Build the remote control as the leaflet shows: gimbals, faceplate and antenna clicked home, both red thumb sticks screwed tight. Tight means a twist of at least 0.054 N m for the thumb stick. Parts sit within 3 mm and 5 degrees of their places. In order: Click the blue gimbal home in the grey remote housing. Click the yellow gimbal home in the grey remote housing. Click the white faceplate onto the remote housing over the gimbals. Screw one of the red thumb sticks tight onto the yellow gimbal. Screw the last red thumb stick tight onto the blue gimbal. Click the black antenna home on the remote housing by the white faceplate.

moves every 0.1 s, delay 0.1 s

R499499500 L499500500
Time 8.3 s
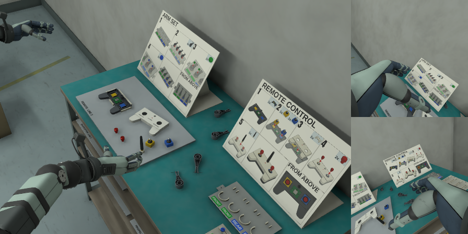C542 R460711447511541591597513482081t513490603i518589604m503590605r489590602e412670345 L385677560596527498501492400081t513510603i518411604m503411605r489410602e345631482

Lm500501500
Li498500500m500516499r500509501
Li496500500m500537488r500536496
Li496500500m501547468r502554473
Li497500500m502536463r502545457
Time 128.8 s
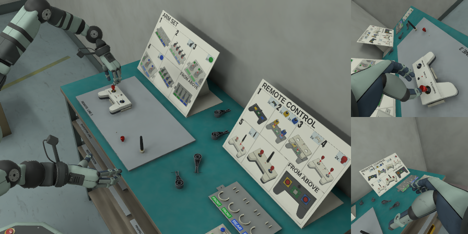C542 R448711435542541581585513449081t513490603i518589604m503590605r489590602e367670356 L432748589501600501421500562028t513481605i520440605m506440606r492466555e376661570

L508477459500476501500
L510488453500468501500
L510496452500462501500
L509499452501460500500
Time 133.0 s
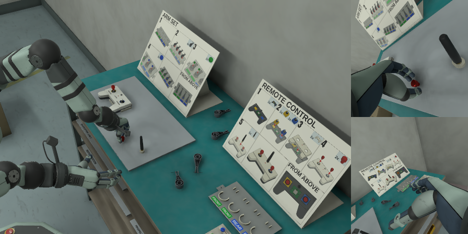C542 R448711434542541581585513449081t513490603i518589604m503590605r489590602e367670356 L448768523500600499470499405022t513478605i520442605m506443606r492466555e399664504

Lt500495500i500505500m500506500
Lt500495500i500505500m500506500
Lt500495500i500505500m500506500
Lt500499499i500505500m500501499
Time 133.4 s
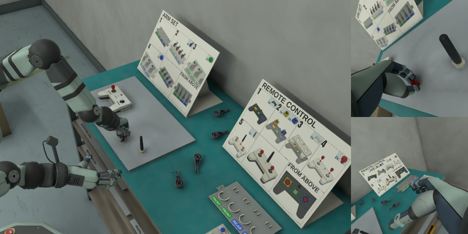C542 R448711434542541581585513449081t513490603i518589604m503590605r489590602e367670356 L448768523500600499470499405011t513473605i520448605m506449606r492466555e399664504

Lt500495498i500501499m500503498
Lt500492497i499502499m499504498r500500498
Lt500492498i499501499m500503499
L499497501r500500497
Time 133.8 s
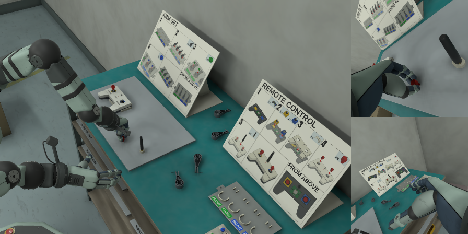C542 R448711434542541581585513449081t513490603i518589604m503590605r489590602e367670356 L448768523500600499470499405010t513472605i520449605m505450606r492466554e399664504

L499493501t500494499m500503499
L499488501
L499485501r500499499
L498487508500495500500
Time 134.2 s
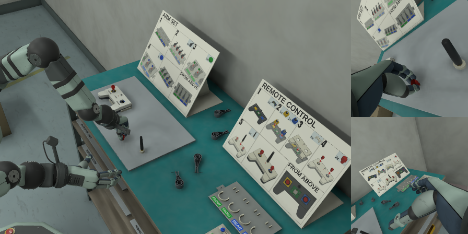C542 R448711434542541581585513449081t513490603i518589604m503590605r489590602e367670356 L448765523500600499470499405010t513472605i520449605m505450606r492466552e398661504

L497491518500488500500
L497494526500478500500
L496495531500470500500
L496495533501464500500
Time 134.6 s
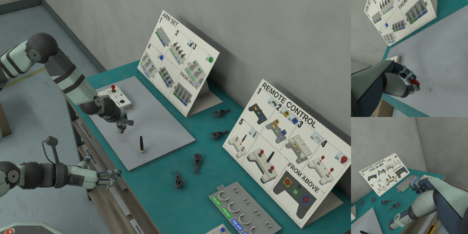C542 R448711434542541581585513449081t513490603i518589604m503590605r489590602e367670356 L447761530501600498492498400010t513472605i520449605m505450606r492465551e399662509

L496495533501462501500
L496495532501461501500
L496494533501460500500
L495494533501460500500
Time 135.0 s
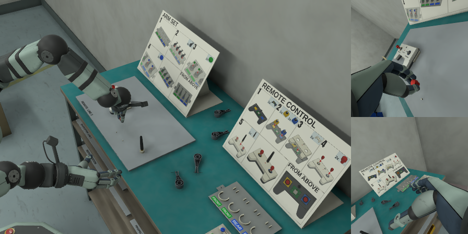C542 R448711434542541581585513449081t513490603i518589604m503590605r489590602e367670356 L446759544500600500547499412010t513472605i520448605m505450606r492465551e405670516

L495495533500460500500
L495495532500460500500
L496495532501460500500t500494498i500503499m500504498r500500499
L496495532501462500500
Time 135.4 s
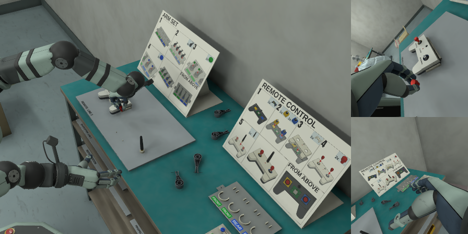C542 R448711434542541581585513449081t513490603i518589604m503590605r489590602e367670356 L444757558501600500588499453010t513472605i520449605m505450606r492465551e410682523

L496495532500464500500
L495496531500471500500
L495498529500479500500
L495502521500489500500
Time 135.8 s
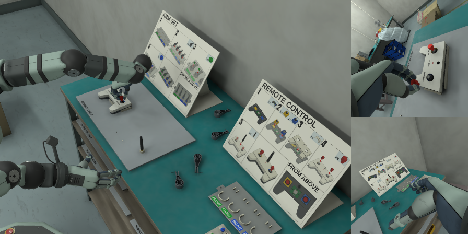C542 R448711435542541581585513449081t513490603i518589604m503590605r489590602e367670356 L443756571500600501600500498010t513472605i520449605m506450606r492465551e411693534

L496505513
L498504505
hold
hold
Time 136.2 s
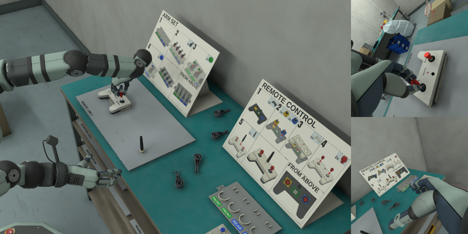C542 R448711435542541581585513449081t513490603i518589604m503590605r489590602e367670356 L442757576500600501600500504010t513472605i520449605m506450605r492465551e411695537

L498499500
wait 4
L498499499
L498499498
hold
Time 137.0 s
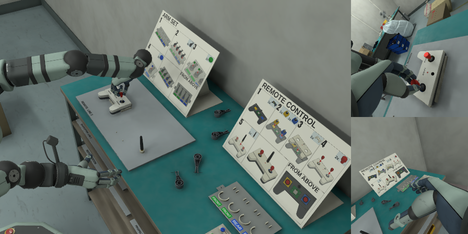C542 R448711435542541581585513449081t513490603i518589604m503590605r489590602e367670356 L442757576500600501600500504010t513472605i520449605m506450605r492465551e411695537

hold
hold
L499501498
L500503497
L500504497500500499500
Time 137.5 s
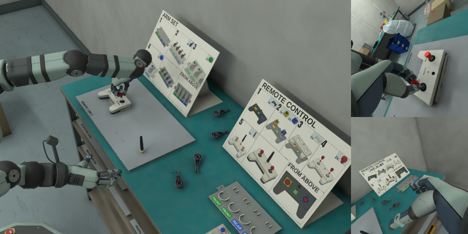C542 R448711435542541581585513449081t513490603i518589604m503590605r489590602e367670356 L442757575500600501600500504010t513472605i520449605m506450605r492465551e411695537

L499503499
L498503500
L498503500
L498502500
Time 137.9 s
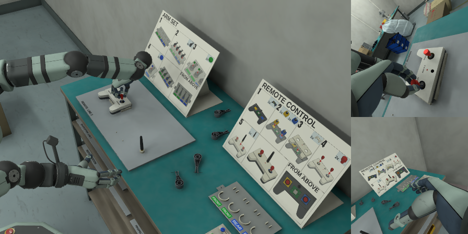C542 R448711435542541581585513449081t513490603i518589604m503590605r489590602e367670356 L443759575501600501600499504010t513472605i520449605m506450605r492465551e411696537

L499502500
hold
hold
hold
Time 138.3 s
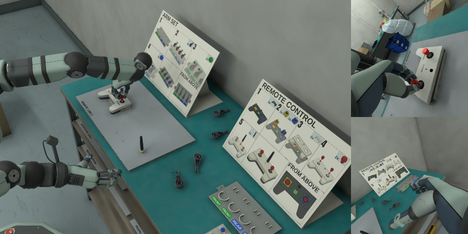C542 R448711434542541581585513449081t513490603i518589604m503590605r489590602e367670356 L443760575501600501600499504010t513472605i520449605m506450605r492465551e411697537

L498500500500508500500
L498500500499518500500t501493498i499503499m500503499
L498500499500530500500
L498500499500539500500
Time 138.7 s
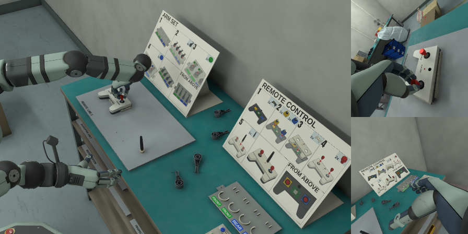C542 R448711435542541581585513449081t513490603i518589604m503590605r489590602e367670356 L443760575501600500598499480009t513472605i520449605m506450605r492465551e411691533

L498500500500543500500
L498500500500543500500
L498500501500544500500e487460496
L499501501500544500500
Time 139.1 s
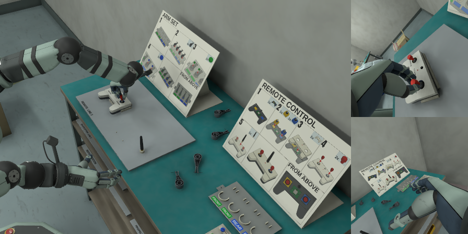C542 R448711434542541581585513449081t513490603i518589604m503590605r489590602e367670356 L442760575501600500567500426010t514472605i520449605m506451605r492465551e406675531

L498500500500544499500t499494499m500502500
L498501501500543499500
L499501501500543500500
L499501501500544500500
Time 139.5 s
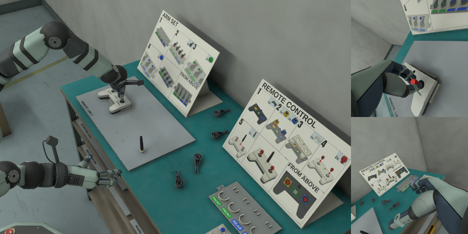C542 R448711434542541581585513449081t513490603i518589604m503590605r489590602e367670356 L442760575501600500510500400010t514472605i520448605m506450606r492465551e400662531

L498501502500544500500t499494498
L498501502500543500500
L498501502499543500500
L499501501499543500500
